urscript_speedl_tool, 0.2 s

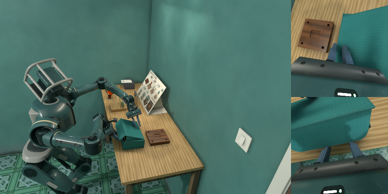R -156 960 1170, 56 81 17, 28 0 -96, 55. L -12 930 1261, 37 78 -51, -93 26 -27, 18. Base. Camera 1029, 2 48 88, 100 -5 0

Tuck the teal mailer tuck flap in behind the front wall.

speedl(in_tool([0.041, 0.001, -0.022, 0.00, -0.20, 0.00]), a=5) # right
rq_move(127) # right
speedl(in_tool([0.003, -0.007, -0.007, -0.11, 0.01, -0.08]), a=5) # left
rq_move(209) # left
set_base([0.000, 0.000, 0.00])
